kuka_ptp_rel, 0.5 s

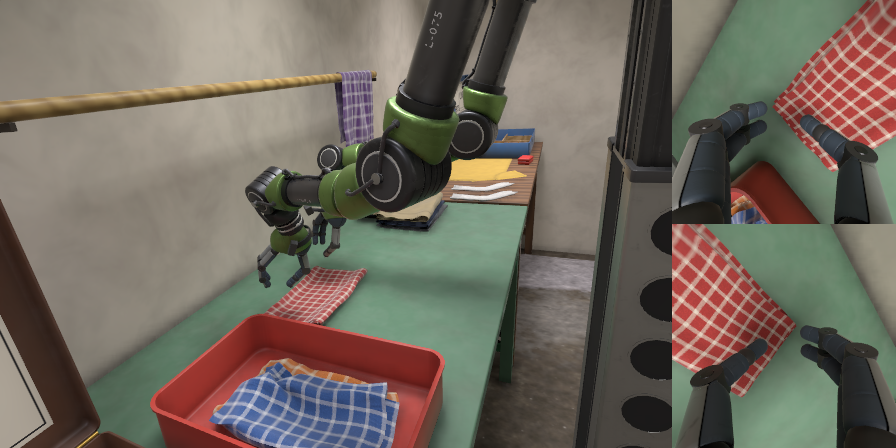R joints 2 10 77 22 -95 32, 564 -196 92, 42 -3 -91, 71 -62 34, 36, tips 0 -27 145, 12 26 147, -12 26 146. L joints -20 16 69 24 -85 50, 568 17 94, 41 1 -91, -73 -60 -34, 36, tips 0 27 145, 12 -27 146, -12 -26 147. Torso joints 782. Base. Camera 39 716 521, 44 -84 -33, -90 -43 -10

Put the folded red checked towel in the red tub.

R: PTP_REL {A1 1.42, A2 -3.32, A3 3.87, A4 7.26, A5 0.81, A6 15.70}
L: PTP_REL {A1 0.21, A2 -4.33, A3 5.62, A4 6.41, A5 3.28, A6 15.61}
L: GRIP(36.4)
